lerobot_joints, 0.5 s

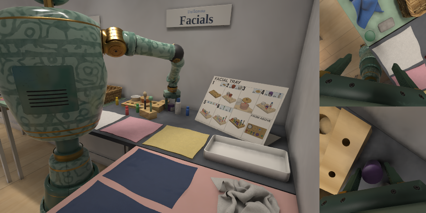R joints 47 82 -79 73 111 -54 2, 358 -622 30, 13 -1 -99, 0 -100 1, 61. L joints 96 25 -94 122 121 -104 130, 344 59 228, 0 0 -100, 0 -100 0, 110. Torso joints 375. Base. Camera -855 -193 448, 91 -26 -31, -27 -96 1
{"right_j1.pos": 47.4, "right_j2.pos": 81.8, "right_j3.pos": -78.6, "right_j4.pos": 73.1, "right_j5.pos": 110.5, "right_j6.pos": -53.8, "right_j7.pos": 2.2, "right_grip.pos": 55, "left_j1.pos": 95.7, "left_j2.pos": 25.2, "left_j3.pos": -94.3, "left_j4.pos": 121.8, "left_j5.pos": 121.0, "left_j6.pos": -104.3, "left_j7.pos": 129.5, "left_grip.pos": 100, "t1.pos": 375.4, "forward.pos": 0.0, "left.pos": 0.0, "turn_left.pos": 0.0}

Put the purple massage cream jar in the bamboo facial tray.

{"right_j1.pos": 47.5, "right_j2.pos": 81.9, "right_j3.pos": -78.6, "right_j4.pos": 73.1, "right_j5.pos": 110.6, "right_j6.pos": -54.0, "right_j7.pos": 2.2, "right_grip.pos": 44, "left_j1.pos": 95.7, "left_j2.pos": 25.2, "left_j3.pos": -94.3, "left_j4.pos": 121.8, "left_j5.pos": 121.0, "left_j6.pos": -104.3, "left_j7.pos": 129.5, "left_grip.pos": 100, "t1.pos": 375.4, "forward.pos": 0.0, "left.pos": -0.2, "turn_left.pos": 0.0}
